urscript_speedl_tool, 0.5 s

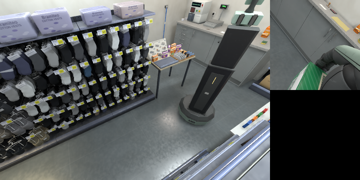R 1261 884 1604, 0 100 0, 67 0 74, 101, tips 20 -7 149, 31 113 150, 8 113 150, -14 51 68. Base. Camera 1900, -5 71 70, 100 6 0

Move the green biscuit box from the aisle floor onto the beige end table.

speedl(in_tool([0.000, 0.000, 0.000, 0.00, 0.00, 0.00]), a=5)
rq_move(66)
set_thumb([0.000, 0.000, 0.000])
set_index([0.000, 0.000, 0.000])
set_middle([0.000, 0.000, 0.000])
set_ring([0.000, 0.000, 0.000])
set_base([0.071, 0.009, 0.541])
